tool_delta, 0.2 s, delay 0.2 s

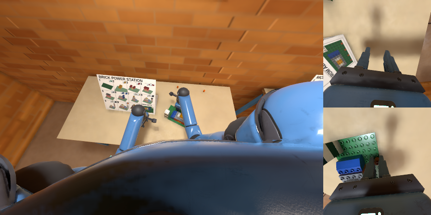R 139 813 389, 0 100 0, 48 0 88, 14. L -130 776 246, 0 100 0, -48 0 -88, 40. Base. Camera 1582, 0 90 44, 100 0 0

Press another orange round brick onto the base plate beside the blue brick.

R499500502500500500486 B500500500
